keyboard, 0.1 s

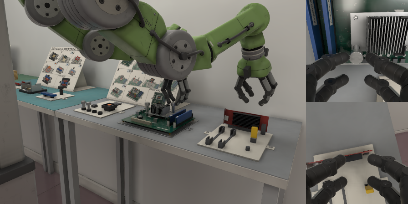R 338 172 741, 30 90 30, 71 0 -71, 30, tips 18 -23 147, 18 23 147, -18 23 147, -18 -23 147. L 94 232 928, 4 100 5, -80 0 60, 22, tips 18 19 147, 18 -19 147, -18 -20 146, -18 20 146. Base. Camera 1192, 0 25 97, 100 -1 0

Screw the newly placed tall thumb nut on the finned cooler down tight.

L> a3 f1 q13 x8 thumb 0 -2 0 index 0 2 0 middle 0 1 0 ring 0 -1 0
